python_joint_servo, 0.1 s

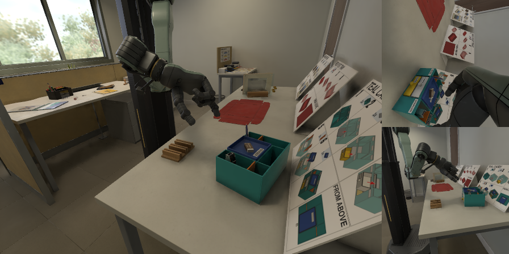R joints 52 14 105 58 -102 -123, 533 -271 977, 70 -16 -69, 22 98 0, 46, tips 19 12 149, 19 101 150, 8 53 89, -13 48 80. Torso joints 686. Base. Camera 832 -624 1154, -64 64 -41, 73 68 -7
arm.servo_j([0.909, 0.246, 1.840, 1.015, -1.789, -2.145])
arm.gripper.move(0.046)
arm.move_thumb(0.019, 0.012, 0.149)
arm.move_index(0.019, 0.101, 0.150)
arm.move_middle(0.008, 0.053, 0.089)
arm.move_ring(-0.013, 0.048, 0.080)
torso.move(0.686)
base.move(0.000, 0.000, 0.000)

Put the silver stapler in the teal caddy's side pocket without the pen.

finish()
